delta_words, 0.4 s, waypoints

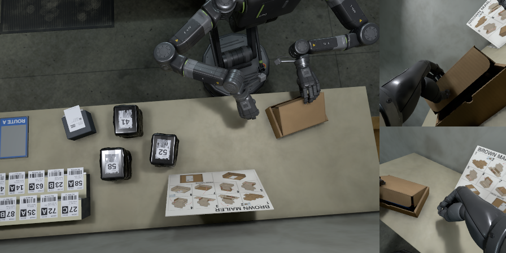R 285 1167 257, 41 90 12, 26 1 -96, 0, tips 14 43 124, 21 52 126, 4 51 125, -13 51 122, -28 53 109. L 521 1201 320, 25 70 -67, -4 70 72, 37, tips 14 -22 124, 21 -75 126, 4 -73 125, -12 -68 122, -28 -70 110. Base. Camera 1339, 0 99 15, 100 0 0

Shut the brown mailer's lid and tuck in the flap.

R right 0t501504499i500497499m500500500r500500500l500500500 L right 1 down 15 tipnear 2 cw 1 tipright 1 close 23t502484496i499511498m500504499r500499500l500499500 B500500500
